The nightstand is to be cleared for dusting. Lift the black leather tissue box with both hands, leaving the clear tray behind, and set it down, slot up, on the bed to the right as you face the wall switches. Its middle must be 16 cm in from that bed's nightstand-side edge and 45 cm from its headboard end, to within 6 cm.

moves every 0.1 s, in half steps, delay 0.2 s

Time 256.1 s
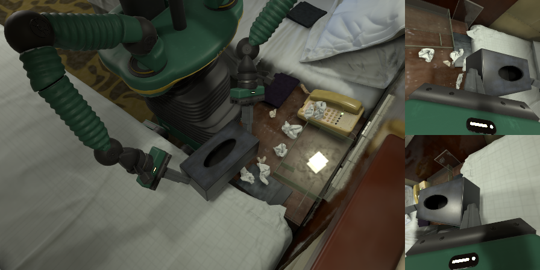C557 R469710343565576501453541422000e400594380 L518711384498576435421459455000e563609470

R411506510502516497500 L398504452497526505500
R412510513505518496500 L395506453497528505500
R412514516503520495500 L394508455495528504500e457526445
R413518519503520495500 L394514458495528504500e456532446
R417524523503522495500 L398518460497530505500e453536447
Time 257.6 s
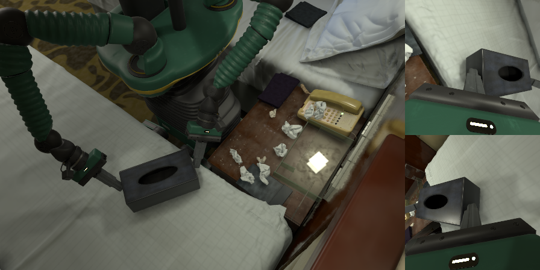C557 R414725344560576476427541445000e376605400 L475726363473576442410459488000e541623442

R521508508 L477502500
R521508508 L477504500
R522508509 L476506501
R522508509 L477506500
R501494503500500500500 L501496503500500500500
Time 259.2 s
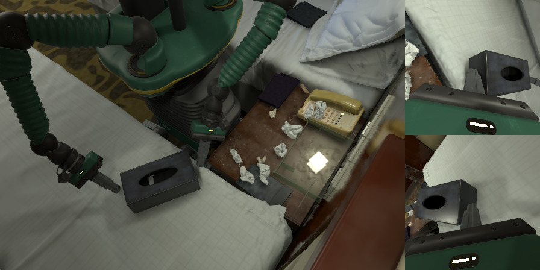C557 R410726342560577477427540445000e376607399 L479727365472576441410459489000e543624443

R482424498e544440490 L517424511
R486408500500500500540e549434497 L514410511500500500540
R487402501500500500540e553434502 L510402511500500500540
R489404503498500499540e547442508 L507404511500500500540
R489416503498500499540 L505416510500500500540
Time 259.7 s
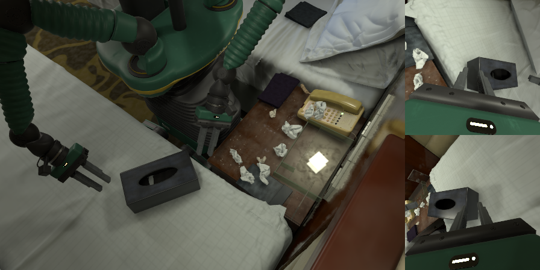C557 R405708341559577477426540445036e384594399 L484709367473576441410459488034e543608450

R491430504501500498540e531468507 L505430508500500500540
R492452505501498498538e526480500 L503450507500500500540
R498468503e517488496 L501470506
R501484503e507496497 L501486503
L501494503
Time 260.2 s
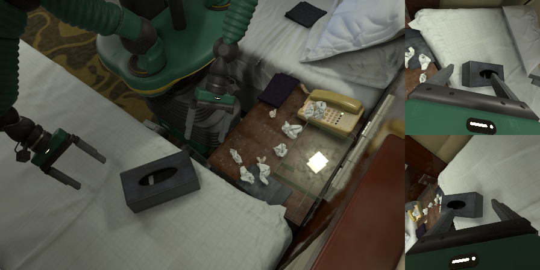C557 R403691342560577476427540445108e395582401 L485691369473576441410458488106e533587459

hold
hold
hold
hold
hold
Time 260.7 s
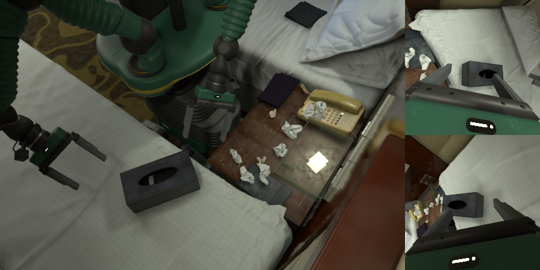C557 R403690342560576477427540445110e396581401 L485690369473576441410459488110e531585460

R501498503
L501498503
hold
R501496503
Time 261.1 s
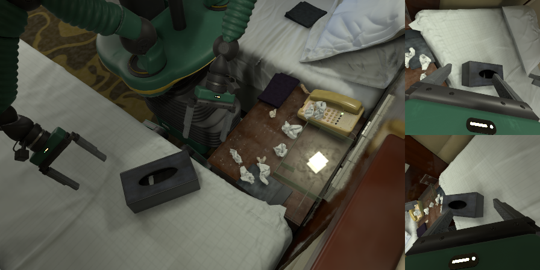C557 R403690342560576477427540445110e396582401 L486690369473576441410459488110e531585460

hold
hold
hold
hold
hold
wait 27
done
